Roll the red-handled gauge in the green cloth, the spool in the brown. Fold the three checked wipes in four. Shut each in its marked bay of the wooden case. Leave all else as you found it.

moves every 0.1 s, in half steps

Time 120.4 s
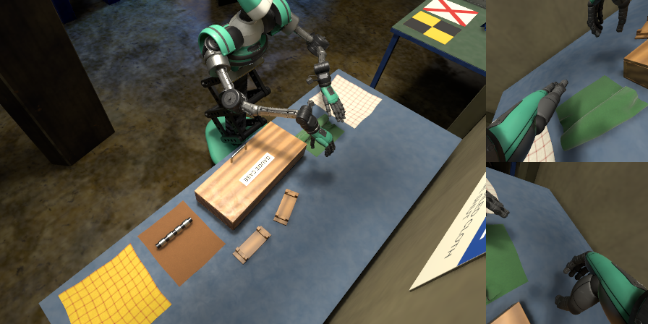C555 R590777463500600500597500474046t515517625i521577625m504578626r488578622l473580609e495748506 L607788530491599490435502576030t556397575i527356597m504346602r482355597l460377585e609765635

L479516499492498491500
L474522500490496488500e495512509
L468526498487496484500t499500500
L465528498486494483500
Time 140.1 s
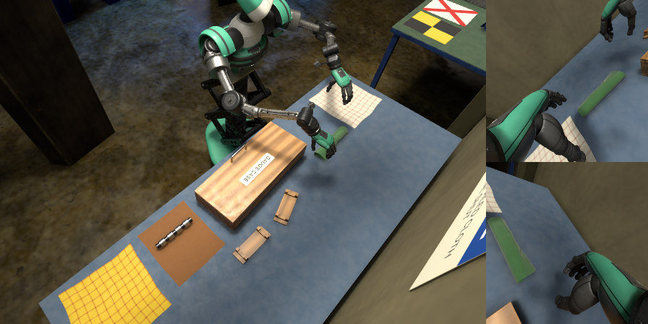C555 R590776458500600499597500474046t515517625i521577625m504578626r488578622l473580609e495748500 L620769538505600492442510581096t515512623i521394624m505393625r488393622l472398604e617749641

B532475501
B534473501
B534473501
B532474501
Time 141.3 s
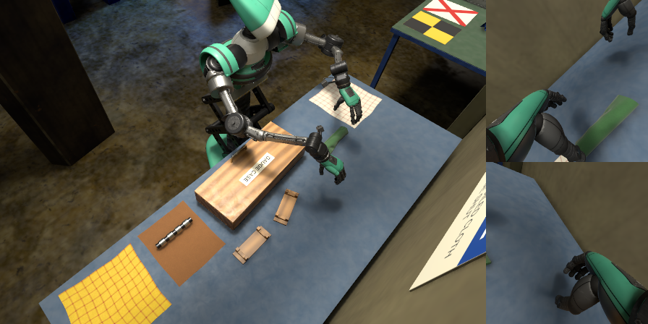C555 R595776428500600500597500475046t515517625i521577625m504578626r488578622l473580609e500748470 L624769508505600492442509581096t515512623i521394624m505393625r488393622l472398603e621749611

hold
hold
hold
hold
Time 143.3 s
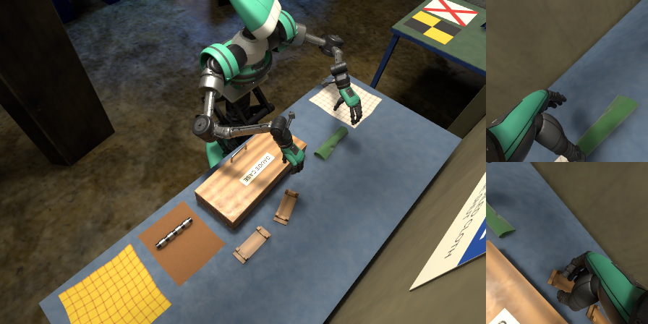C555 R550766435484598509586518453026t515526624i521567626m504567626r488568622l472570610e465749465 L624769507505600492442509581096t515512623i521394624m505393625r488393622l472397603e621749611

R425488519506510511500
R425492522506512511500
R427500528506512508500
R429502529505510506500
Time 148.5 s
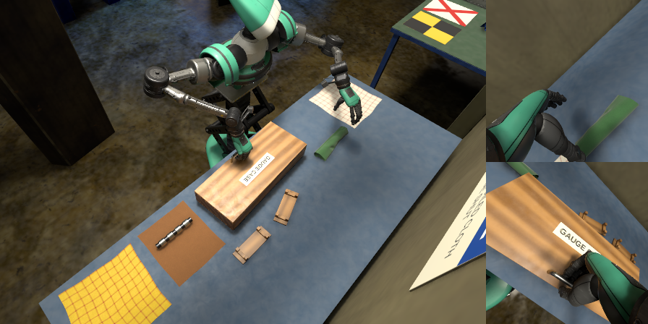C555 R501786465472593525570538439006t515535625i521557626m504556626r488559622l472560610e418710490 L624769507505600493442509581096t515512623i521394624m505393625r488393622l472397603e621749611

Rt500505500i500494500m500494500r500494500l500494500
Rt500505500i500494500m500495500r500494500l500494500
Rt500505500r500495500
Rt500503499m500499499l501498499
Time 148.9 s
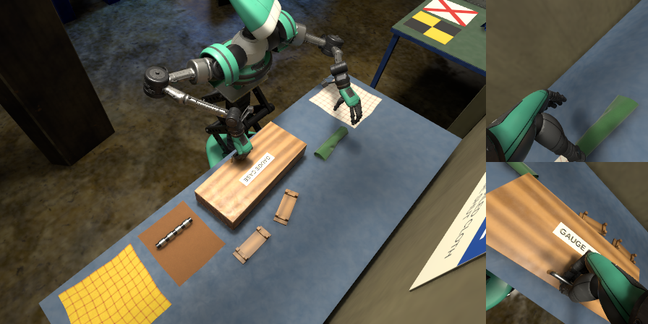C555 R501786465472593525570538440000t515539625i521552626m504551626r488552622l472555610e418710490 L624769507505600493442509581096t515512623i521394624m505393625r488393622l472397603e621749611

Rt500508497i500494498m500497498r500494500l501497499
Rt501516494i499490496m500496498
Rt502520492i499488495m500495498l501498499
Rm500496498l501497499
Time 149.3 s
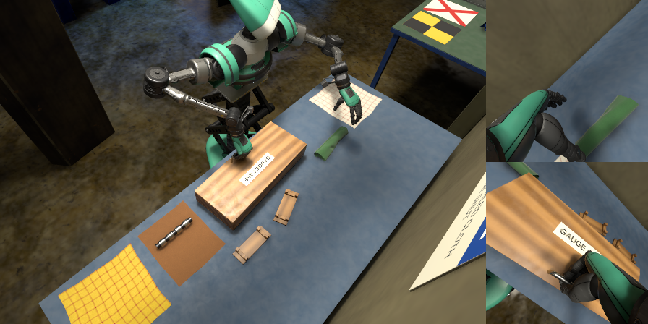C555 R500786465472593525570538440000t515541624i522550625m504548624r488547622l472555609e418710490 L624769507505600493442509581096t515512623i521394624m505393625r488393622l472397603e621749611

Rm500496498
Rl501498499
Rl501497499
hold
Rl501498499
Rt503518493
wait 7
Ri497489495
R500496500
R500492500
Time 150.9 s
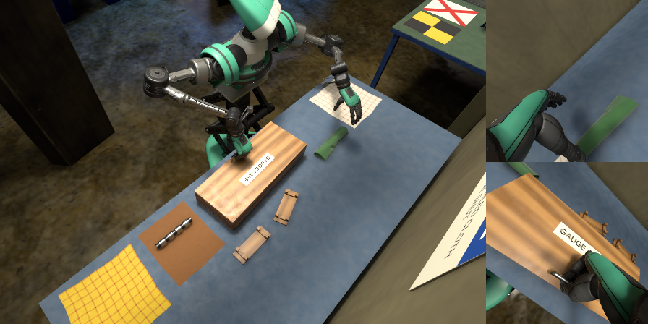C555 R500786465472593525570538440000t515541624i519550625m504547624r488547622l472555609e418710491 L624769507505600493442509581096t515512623i521394624m505393625r488393622l472397603e621749611

R502486499t502519492l501498500
R502480499
R503476497l500498499
R503472495l500497499
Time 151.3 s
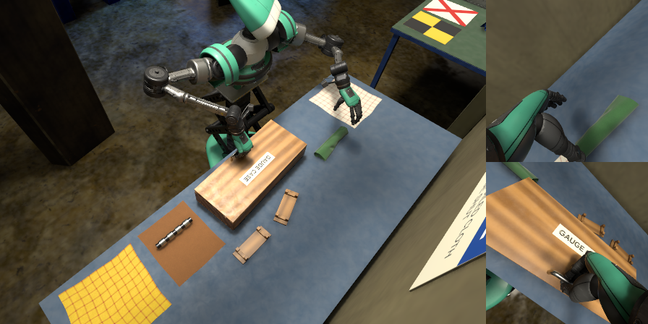C555 R501782465472593525570538440000t514542624i519551625m504547624r488547622l471556610e418710491 L624769507505600493442509581096t515512623i521394624m505393625r488393622l472397603e621749611

R506470495r500497498
R506470495501500502500
R507470492
R508470491r500499499
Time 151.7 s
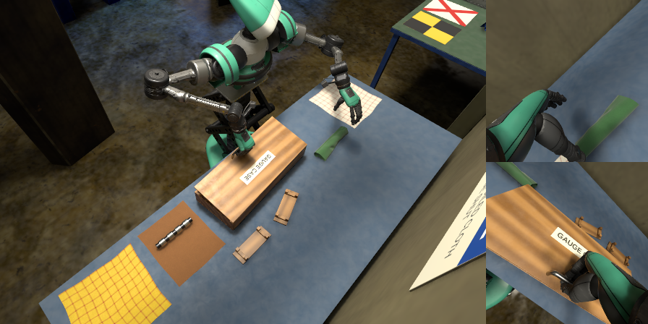C555 R503776463471592525570538440000t514542624i519551625m504547624r487546621l471555610e418711490 L624769507505600493442509581096t515512623i521394624m505393625r488393622l472397603e621749611

R508468491
R508470491
R508470491i501488495r501500500
R510472490
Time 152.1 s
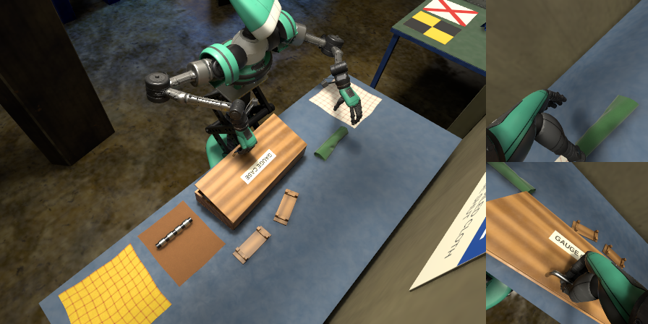C555 R505771461471592525570538440000t514543623i520551626m504548624r488546621l471556610e419714487 L624769507505600493442509581096t515512623i521394624m505393625r488393622l472397603e621749611

R511472491500502503500
R511472491l500497499
R512472490
R512472490
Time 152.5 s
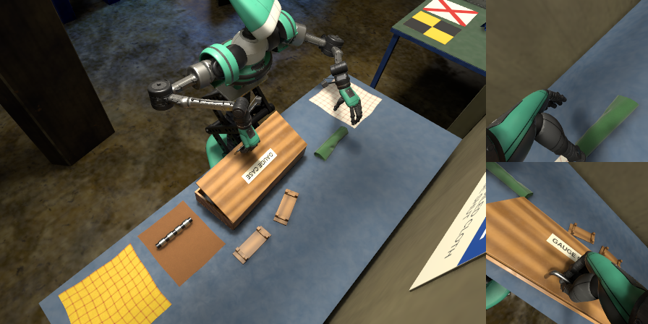C555 R507766459470592526570539440000t515543623i522550625m504548624r488546621l471556610e422719483 L624769507505600493442509581096t515512623i521394624m505393625r488393622l472397603e621749611

R512472490
R514470489
R514472489500500500500
R511476491
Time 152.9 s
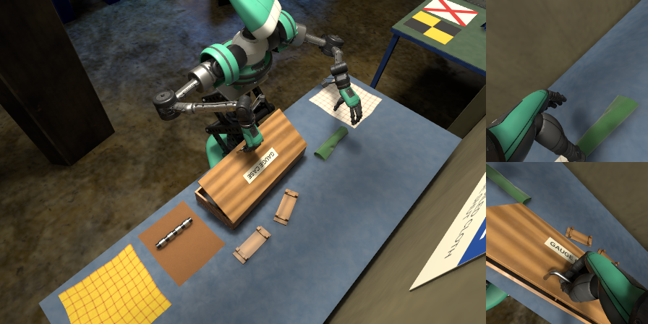C555 R510761456470592526570540440000t515543623i522551626m504548624r488546621l471556610e427728478 L624769507505600493442509581096t515512623i521394624m505393625r488393622l472397603e621749611

R508480494
R506486495498500501500r499500500
R503488497
hold
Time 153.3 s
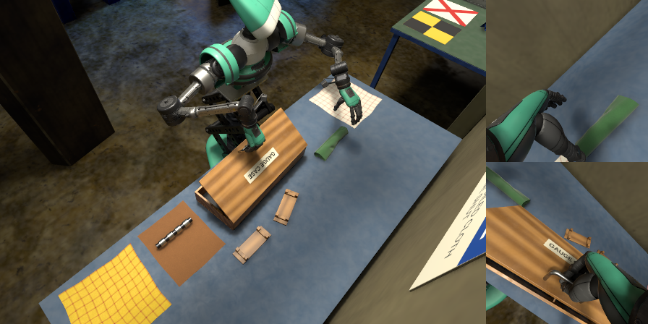C555 R512759455470592526570540441000t515544623i522551626m504548624r487547621l471556610e431733475 L624769507505600493442509581096t515512623i521394624m505393625r488393622l472397603e621749611

Rl501496499
hold
hold
Rr501499500
hold
hold
Ri498487495l500496499
hold
hold
Ri498486494
Rl501496499
hold
hold
Rl501495499
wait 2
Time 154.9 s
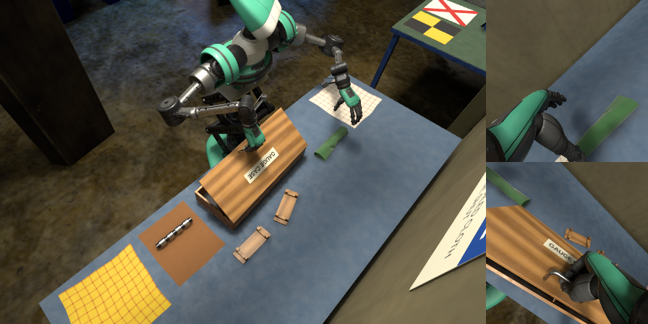C555 R512759455470592526570540441000t515544623i523551626m504548624r488546622l472555610e432733475 L624769507505600493442509581096t515512623i521394624m505393625r488393622l472397603e621749611

Rl501495498
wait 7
Ri497486494
hold
hold
hold
Ri498486494
hold
Rr499500500
hold
hold
Rr501500500l502495498
hold
Rr501498499
hold
Rl501496498
hold
hold
Rl501496499
hold
Ri497486494
hold
hold
hold
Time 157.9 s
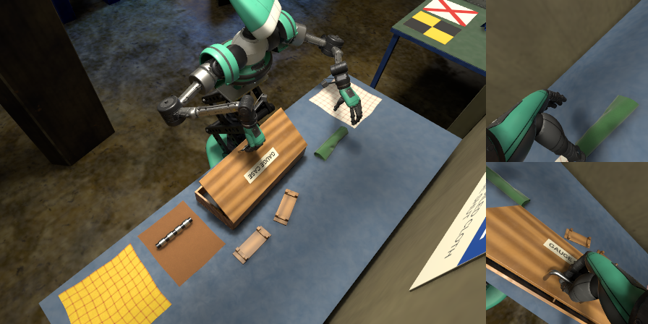C555 R512759455470592526570540441000t515544623i522551626m504548624r488546621l472556610e432733475 L624769507505600493442509581096t515512623i521394624m505393625r488393622l472397603e621749611

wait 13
Ri497485494
hold
R500492500i498485494
R506488495i502485494
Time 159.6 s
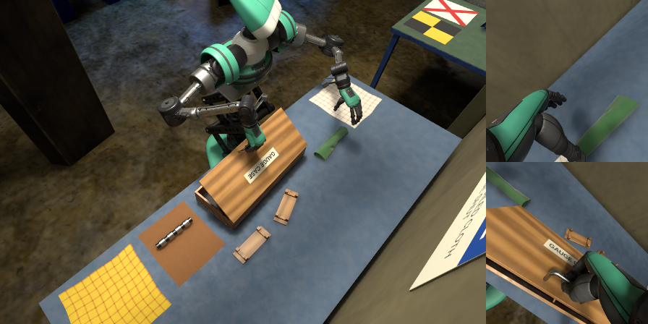C555 R512759455470592526570540441000t514543623i516553626m504548624r488545621l471555610e432734475 L624770507505600493442509581096t515512623i521394624m505393625r488393622l472397603e621749611

R511484488i503486495
R513482487l501497499
R516480487t503517493i500486494
R519478485500500503500i499485494
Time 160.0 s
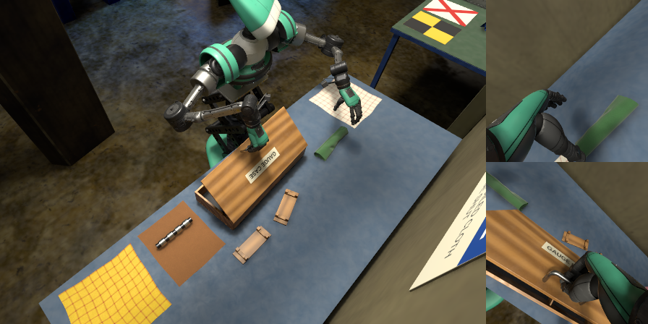C555 R515756452470592526570540440000t514544623i521551626m504548624r488545621l472555610e438738471 L624769507505600493442509581096t515512623i521394624m505393625r488393622l472397603e621749611

R520478484l500496499e539510481
R522478482e531496485
R522480482i500486494e530492486
R522480482l501496499e530486486
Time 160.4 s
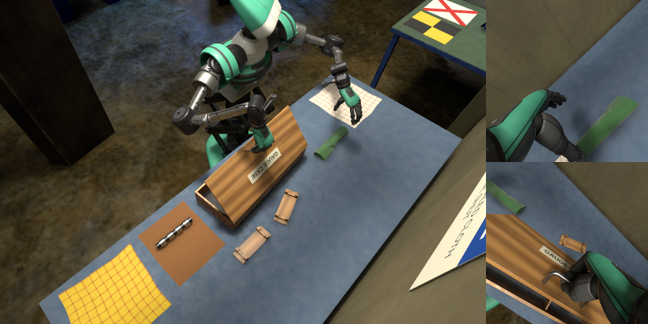C555 R520752448469591527569541441000t514543623i519551626m504548624r488545621l471554610e446739468 L624769507506600493442509581096t515512623i521394624m505393625r488393622l472397603e621749611

R522482482501500502500e528486487
R525482480e527484489
R525482480500500503500e530484489
R525484480e530484489
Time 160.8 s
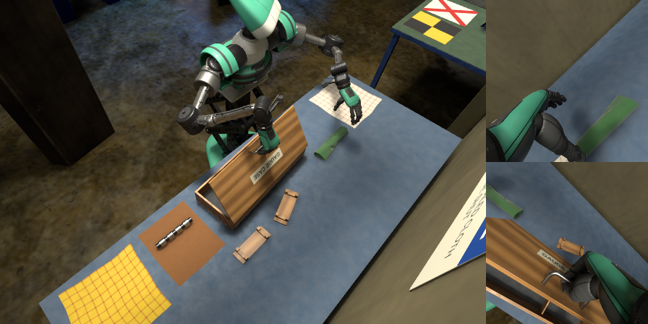C555 R525749444468590528569543442000t514543623i519551626m504548624r488545621l471554610e452736465 L624769507505600493442509581096t515512623i521394624m505393625r488393622l472397603e621749611

R525486480500502503500e527484491
R525486480e525482493
R525488480500500503500l501496499e523476494
R525490480e526484494
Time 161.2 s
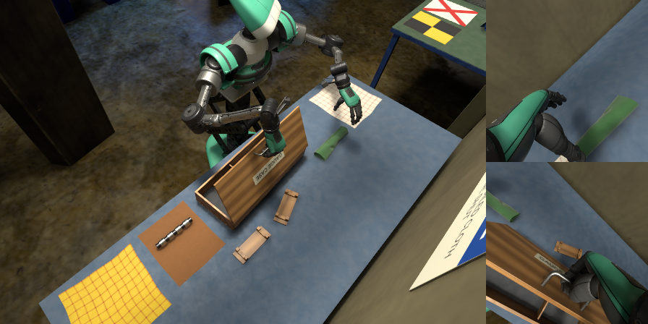C555 R530747440466590529568545442000t514543623i519551626m504548624r488545621l471554610e458732464 L624769507506600493442509581096t515512623i521394624m505393625r488393622l472397603e621749611

R525490480500500503500e533490494
R525492480t503517493e536494494
R526492479500500503500l501496499e533492496
R526494479e529484497
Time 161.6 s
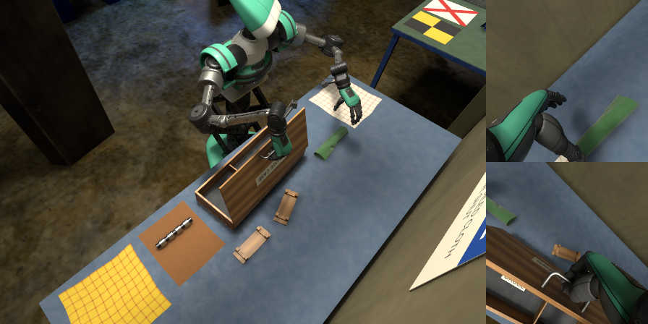C555 R535746435465589530568546443000t514543623i519551626m504548624r488545621l471553610e465730463 L624769507505600493442509581096t515512623i521394624m505393625r488393622l472397603e621749611

R526494479500502503500e532480498
R525496480500502503500l501495498e530484499
R525498480501500504500
R523498481501500504500t502517493
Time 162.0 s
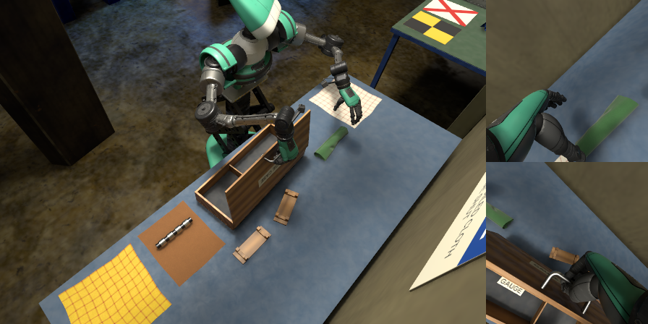C555 R540746431463587532567549443000t514543623i519551626m504548624r488545621l470553610e472727462 L624769507506600493442509581096t515512623i521394624m505393625r488393622l472397603e621749611

R519498485l501496499
R511498491498502504500
R506496495i501487495
hold
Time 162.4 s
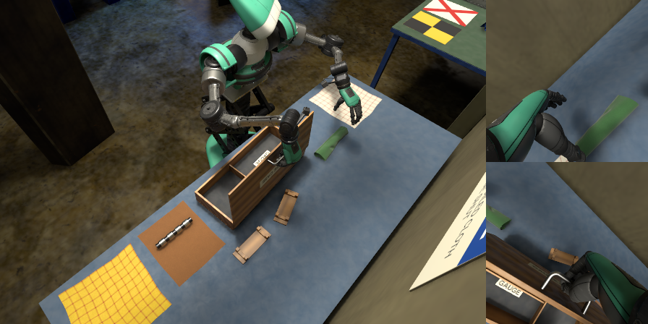C555 R542746429462587533565550443000t514543623i519551626m504548624r488545621l470553611e477726462 L624769507505600493442509581096t515512623i521394624m505393625r488393622l472397603e621749611

hold
Rl501495498
hold
Rl502495498
hold
hold
hold
Rt501517493
hold
hold
hold
Rl502495498
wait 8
Rl503495498
hold
hold
Ri500488495l502495498
hold
hold
R501496502
hold
Rl503495498
hold
hold
hold
R504496499
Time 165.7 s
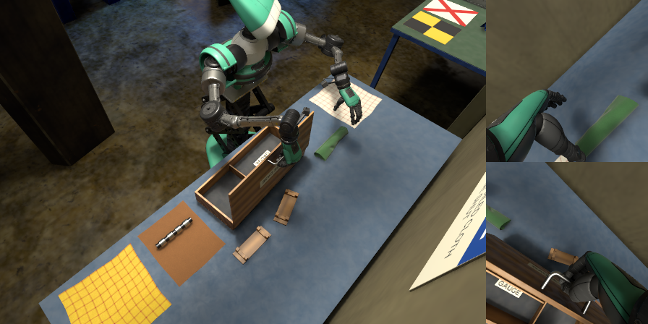C555 R542747429462587533565550443000t514544623i522550625m504548624r488545621l471553610e477726462 L624769507505600493442509581096t515512623i521394624m505393625r488393622l472397603e621749611

R507498497
R511498494l503495498
R511498494500500503500t501517493
R511498494
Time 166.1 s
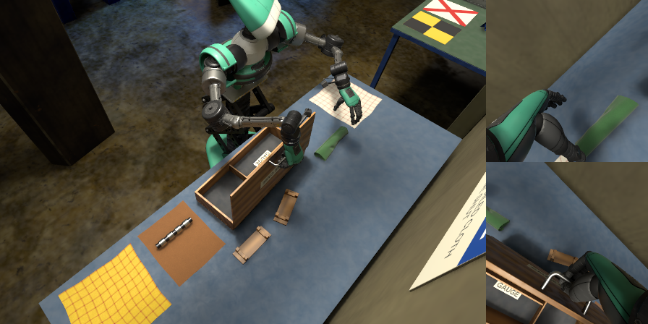C555 R544747428462586533565550443000t514544623i522550626m504548624r488545621l471553610e479725463 L624769507505600493442509581096t515512623i521394624m505393625r488393622l472397603e621749611

R511498494
R511500494t502516493l503495498
R511500494498500501500
R511498494
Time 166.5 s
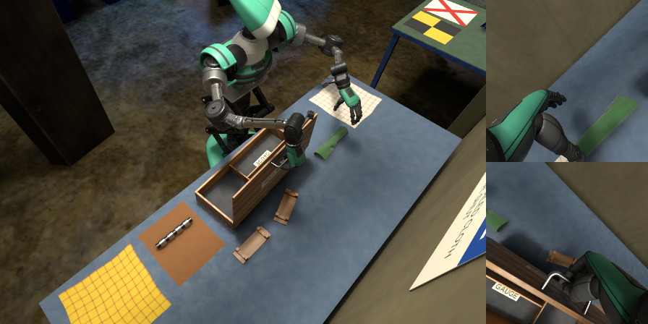C555 R545747426462586533565551444000t514544623i522550626m504548624r488545621l472553610e482725463 L624769507506600493442509581096t515512623i521394624m505393625r488393622l472397603e621749611

R511498494
R511500494498500501500
R511500494l504496498
R511500494
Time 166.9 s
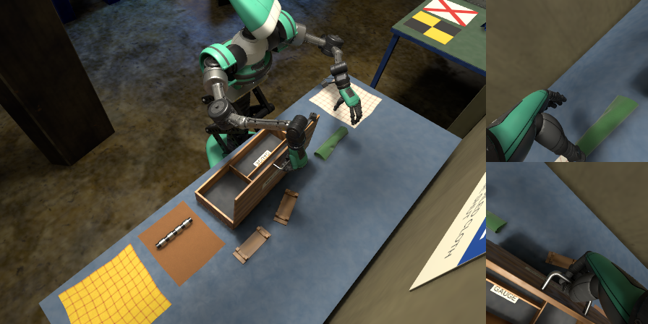C555 R547748424461586534565552444000t514544623i522550626m504548624r488545621l472553610e485724463 L624769507505600493442509581096t515512623i521394624m505393625r488393622l472397603e621749611

R511500494498500501500t502516493
R511500494l502497498
R509500495500500503500
R509500495
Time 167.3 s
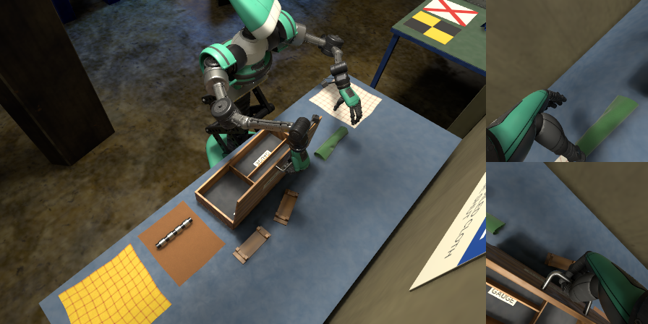C555 R549749423461585534564552444000t514544623i522550626m504548624r488545621l472554609e488723464 L624769507505600493442509581096t515512623i521394624m505393625r488393622l472397603e621749611

R509500495l502497499
R511500494i497488495l502498499
R511502494t503516493
R511502494498500501500
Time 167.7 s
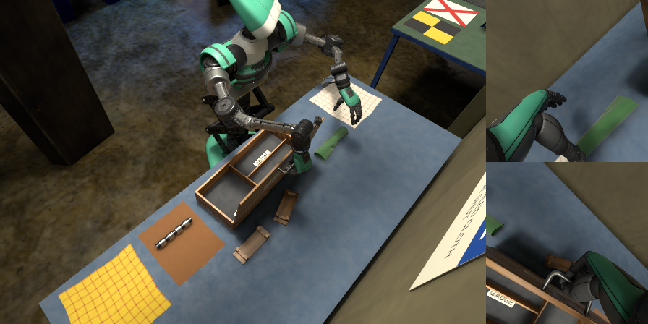C555 R551749421460585535564553444000t514544623i520551626m504548624r488545621l473554609e491722465 L624769507506600493442509581096t515512623i521394624m505393625r488393622l472397603e621749611

R509502492500500503500l501498499
R508502494
R508502494500500503500l500498499
R509502492
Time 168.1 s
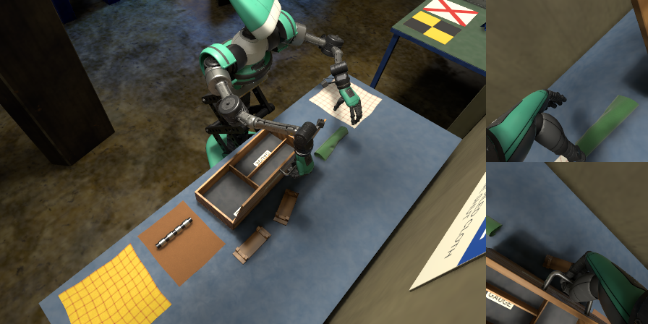C555 R553750420459584535563554444000t514544623i519552626m504548624r488545621l472555609e495721466 L624769507505600493442509581096t515512623i521394624m505393625r488393622l472397603e621749611

R509502492500500503500
R508502494
R508502494501500502500l500498499
R509504492501500502500
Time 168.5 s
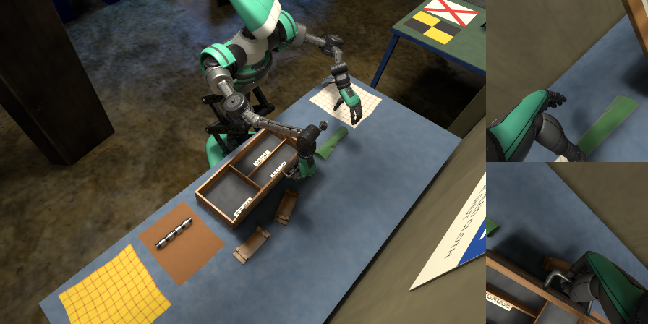C555 R554751418458583536563555445000t514544623i519552626m504548624r488545621l472555609e500720468 L624769507505600493442509581096t515512623i521394624m505393625r488393622l472397603e621749611

R511504494
R509504492500500503500l500498500
R498496501498500501500
Rl501499500
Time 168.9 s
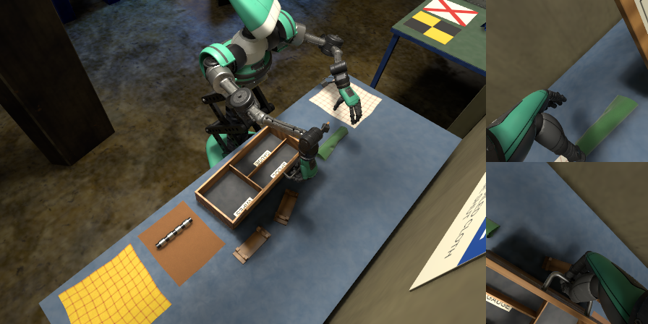C555 R555752418457583536562556445000t514543623i519551626m504548624r488545621l471554609e504718470 L624769508506600492442509581096t515512623i521394624m505393625r488393622l472397603e621749611

Rl502498500
hold
R498498501l501498499
Rl500497499
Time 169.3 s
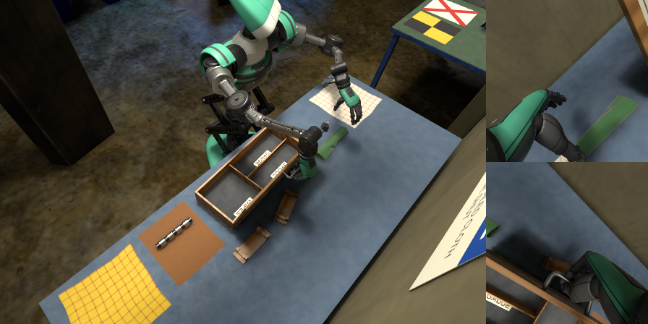C555 R555752418457583536562556445000t514544623i519551626m504548624r488545621l472554610e503719469 L624769507505600493442509581096t515512623i521394624m505393625r488393622l472397603e621749611

hold
Rl500498499
Rl501497499
hold
Rl501498499
hold
hold
hold
R500498500
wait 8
Rl500498500
hold
Rt503516493
Rl500497499
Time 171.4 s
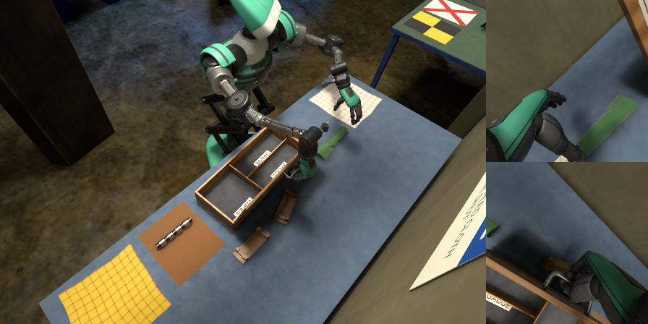C555 R555752418457583536562556445000t514544623i519551626m504548624r488545621l472554610e503719469 L624769507505600493442509581096t515512623i521394624m505393625r488393622l472397603e621749611

hold
Rl501497499
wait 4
R498500501502500499500t503513495i500489496m500497499
Rt501505499i500496499m500499500l500499500
Rt500499500i500500499m500501500l500501500
Rt500499500i500501500r500502500l500502500
Rt500499500i500504501m500502500r500503500l500502500
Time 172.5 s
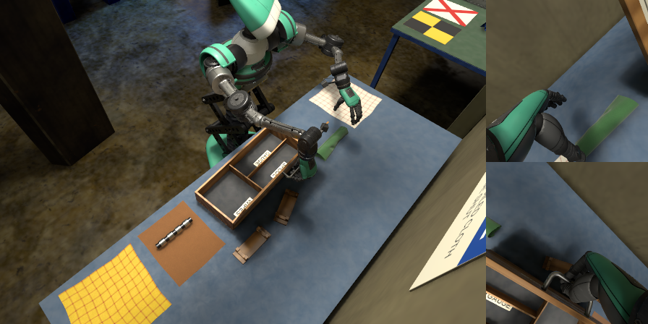C555 R555752418458583537563556446000t514542624i519552626m504549624r488545621l472554610e503719469 L624769507505600493442509581096t515512623i521394624m505393625r488393622l472397603e621749611

Rt500498500i499503500m500503500r500504500l500503500
Rt500495500i499508501m500507500r500507500l500506500
Rt500490500i500509498m500512501r500512501l500508500
Ri501515497r500510500
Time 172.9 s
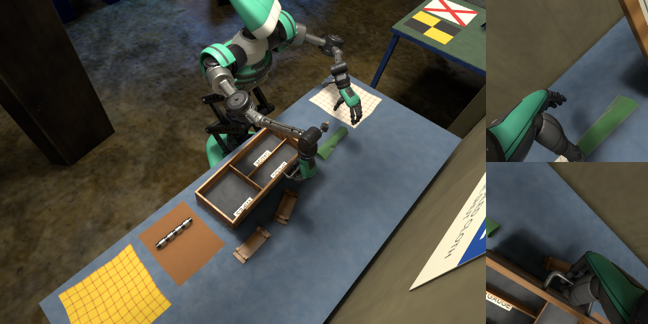C555 R555752418458583537563556446004t514537624i519557627m504555625r488553621l472560610e503719469 L624769507505600493442509581096t515512623i521394624m505393625r488393622l472397603e621749611

Rt501494501i502512499m500507501r500510501l500505500
Ri502504500r499506500
Ri501498501
hold
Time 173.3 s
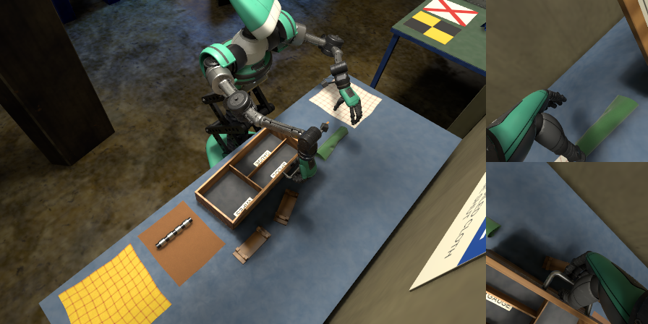C555 R555752418458583537563556446018t515531624i521565625m504562626r487562621l472565610e502719469 L624769507505600493442509581096t515512623i521394624m505393625r488393622l472397603e621749611

Ri500498500
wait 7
R498500501
hold
hold
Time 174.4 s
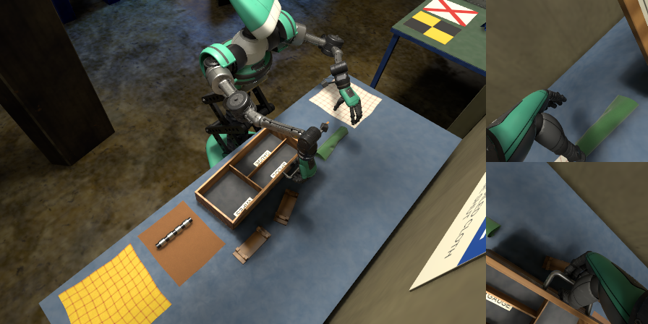C555 R555752418458583537563556446017t515531625i521563625m504562626r487563621l472565610e502719469 L624769507505600493442509581096t515512623i521394624m505393625r488393622l472397603e621749611

hold
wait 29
R502496499
R503492497497500497500
R506484495495500494500
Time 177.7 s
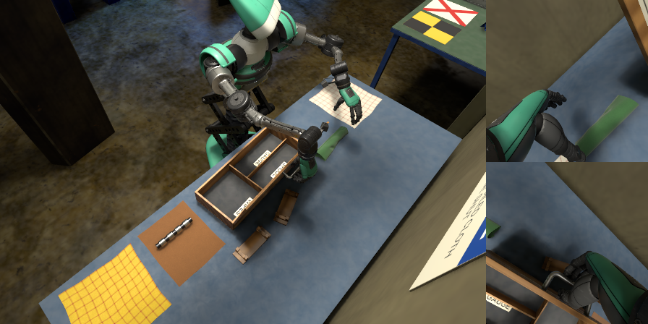C555 R555751418458583536563555446017t515531625i521563625m504562626r487563621l472565610e502719469 L624769507505600493442509581096t515512623i521394624m505393625r488393622l472397603e621749611

R508476494492500491500
R508466494489500486500
R506460495486500483500
R502454496484500480500
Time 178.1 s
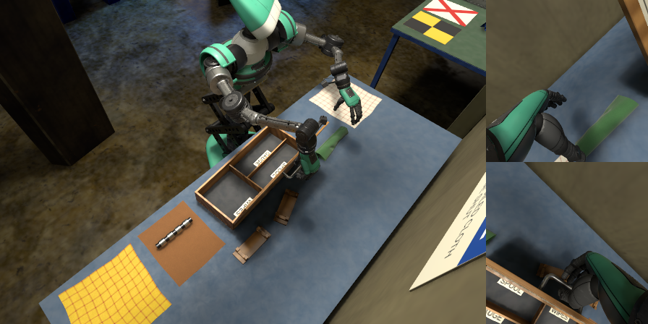C555 R557744416468590528569543441017t515531625i521563625m504562626r487563621l472565610e498718467 L624769507505600492442509581096t515512623i521394624m505393625r488393622l472397603e621749611

R499448498484500480500
R494448502482500478500
R491452508482500478500
R480462514484500480500
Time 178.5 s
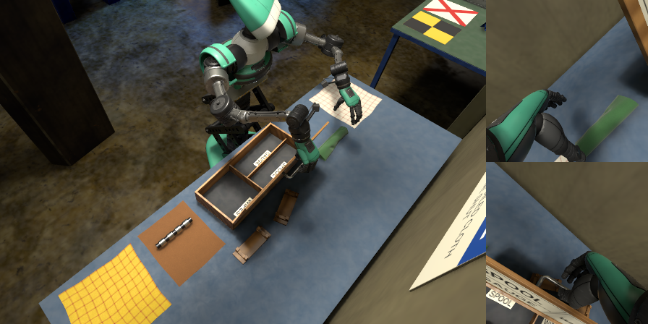C555 R557735416482597516574524437017t515531625i521563625m504562626r487563621l472565610e487720464 L624769507505600492442509581096t515512623i521394624m505393625r488393622l472397603e621749611

R469470522486500483500
R460482530489500486500e420520493
R456492535493500488500e421518497
R455498536494500489500e422516502
